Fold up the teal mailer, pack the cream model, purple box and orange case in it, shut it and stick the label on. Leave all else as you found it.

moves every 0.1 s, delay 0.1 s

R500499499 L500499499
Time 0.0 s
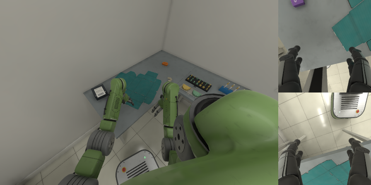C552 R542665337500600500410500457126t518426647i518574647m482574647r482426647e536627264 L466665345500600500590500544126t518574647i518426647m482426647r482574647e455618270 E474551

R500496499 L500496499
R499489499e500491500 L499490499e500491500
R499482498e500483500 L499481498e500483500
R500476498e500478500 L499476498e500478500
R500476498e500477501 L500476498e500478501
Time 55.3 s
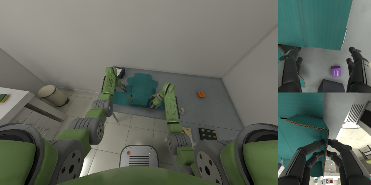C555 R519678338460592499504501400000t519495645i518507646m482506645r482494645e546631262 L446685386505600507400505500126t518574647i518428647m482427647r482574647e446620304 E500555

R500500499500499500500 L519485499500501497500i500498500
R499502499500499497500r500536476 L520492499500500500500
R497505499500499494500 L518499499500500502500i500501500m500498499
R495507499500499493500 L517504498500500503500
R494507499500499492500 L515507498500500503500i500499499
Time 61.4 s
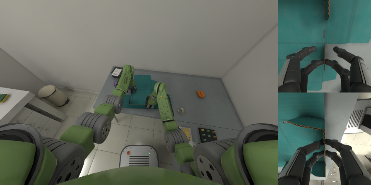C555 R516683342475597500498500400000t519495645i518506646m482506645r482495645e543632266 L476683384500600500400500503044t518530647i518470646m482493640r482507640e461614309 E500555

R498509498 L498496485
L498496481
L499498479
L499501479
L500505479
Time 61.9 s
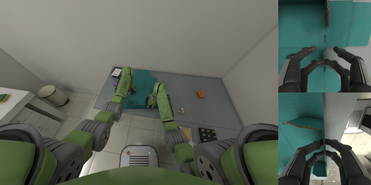C555 R516683342475597500498500400000t518494645i518506645m482507645r482495645e543632266 L475681375500600501400500503044t518530647i518470646m482493640r482507640e460623300 E500555

R500509499 L500507479
L500511479
L499515480
L499518481
L499520482
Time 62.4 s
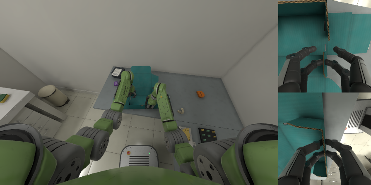C555 R516684342475597501498500400000t518494645i518506645m482507645r482495645e543632267 L475684368500600502400500503044t518530647i518470646m482493639r482506639e459629293 E500555

L499522485
L498521489
L498521492
L499520494
L499518495
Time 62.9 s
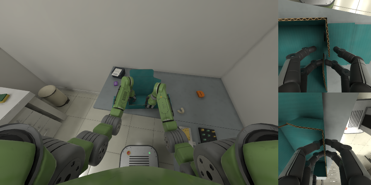C555 R516683343475597501498500400000t518494645i518506645m482507645r482495645e543632267 L475690362500600501400500503044t518530647i518470646m482492639r482506638e458633287 E500555

L499512498
hold
hold
Lt500484501i500508502
Lt500481499i500512499
Lt500480497i500513498
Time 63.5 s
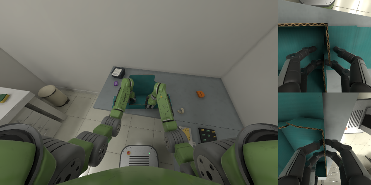C555 R516683342475597501498500400000t518494645i518506645m482507645r482495645e543632267 L475693360500600501400500503041t518528647i518471647m482493639r482506638e458635285 E500555

Lt500482495i500514497
Li500513497
Li500512498
Lt500496499i500512497
hold
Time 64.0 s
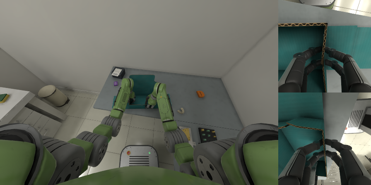C555 R516683342475597501498500400000t518494645i518506645m482507645r482495645e543632267 L475693360500600501400500503000t518504644i518488645m482493639r482506638e458635285 E500555

hold
Lt500494497
Lt500491495
Lt500488493
Rt500522488i500469480m500470481r500529481 Lt500486492
R500508499t500508497i500488495m500488495r500511495 Lt500485492
